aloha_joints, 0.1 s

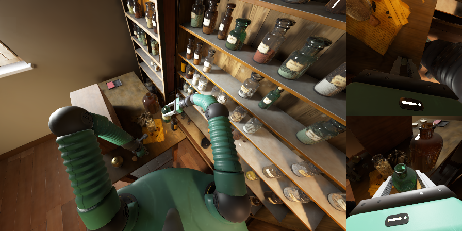R joints 7 71 8 61 57 59 58, 653 -11 103, 12 80 -59, 99 -15 0, 75. L joints 16 45 15 133 9 -1 -78, 376 159 7, 8 -17 -98, -90 -44 0, 22. Torso joints 654. Base. Camera 105 -8 847, 55 -6 -83, -11 -99 0
[0.272, 0.784, 0.259, 2.327, 0.157, -0.022, -1.364, 0.20, 0.114, 1.240, 0.143, 1.072, 0.995, 1.025, 1.015, 0.68, 0.654, 0.000, 0.000, 0.000]

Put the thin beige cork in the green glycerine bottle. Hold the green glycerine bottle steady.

[0.271, 0.784, 0.258, 2.327, 0.157, -0.023, -1.363, 0.09, 0.115, 1.241, 0.143, 1.071, 0.994, 1.025, 1.016, 0.64, 0.654, 0.000, 0.000, 0.000]
